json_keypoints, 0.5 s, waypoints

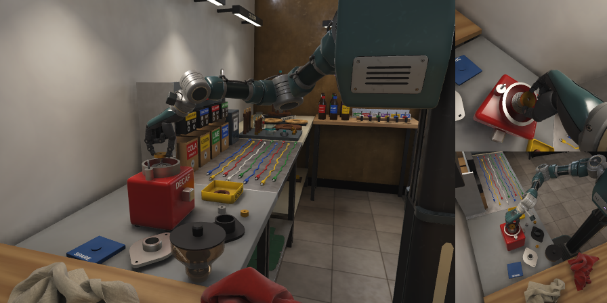R 590 -139 932, 4 0 -100, 100 0 4, 22, tips 15 20 124, 15 71 125, 6 44 69, -10 41 61, -22 40 55. Base. Camera 101 677 1167, 31 -92 -25, -95 -32 -1
{"arm": {"points": [585.6, -139.2, 1051.8, 569.5, -138.5, 931.0, 611.1, -138.6, 932.7], "thumb": [14.5, 20.5, 124.3], "index": [15.0, 70.7, 125.1], "middle": [6.3, 43.6, 68.7], "ring": [-9.6, 41.5, 60.9], "little": [-21.7, 40.0, 55.1]}, "base": [0.0, 0.0, 0.000]}

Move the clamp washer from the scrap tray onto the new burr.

{"arm": {"points": [586.1, -138.8, 1041.7, 577.5, -138.2, 921.3, 604.2, -138.3, 922.4], "thumb": [14.9, 25.1, 123.6], "index": [15.3, 66.5, 124.3], "middle": [6.3, 43.7, 69.4], "ring": [-9.6, 41.6, 60.8], "little": [-21.2, 40.5, 55.4]}, "base": [0.2, 0.0, 0.000]}
